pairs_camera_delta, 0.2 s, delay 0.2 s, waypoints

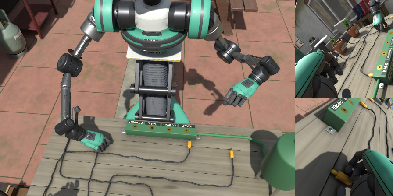R -225 222 1170, 3 57 82, 99 6 -8, 17, tips 17 24 106, 17 70 107, 6 43 74, -10 40 66, -22 39 60. L 340 29 1041, -30 77 56, 76 -16 63, 18, tips 17 -24 106, 17 -70 108, 6 -43 74, -10 -40 66, -21 -39 60. Base. Camera 1035, -4 -63 -78

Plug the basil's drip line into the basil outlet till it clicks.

R: position x=+1 y=+2 z=+2 rotation rx=-0.2 ry=+0.0 rz=-0.1 grip=+1 thumb thumb_x=+0 thumb_y=+0 thumb_z=+0 index index_x=+0 index_y=+0 index_z=+0 middle middle_x=+0 middle_y=+0 middle_z=+1 ring ring_x=+0 ring_y=+0 ring_z=+0 little little_x=+1 little_y=+0 little_z=+0 | L: position x=+1 y=+0 z=+1 rotation rx=+0.2 ry=-0.7 rz=-0.3 grip=+1 thumb thumb_x=+0 thumb_y=+0 thumb_z=+0 index index_x=+0 index_y=+0 index_z=+0 middle middle_x=+0 middle_y=-1 middle_z=+0 ring ring_x=+0 ring_y=-1 ring_z=+0 little little_x=+1 little_y=+0 little_z=+0 | base forward=-1 left=+0 turn_left=+0.0
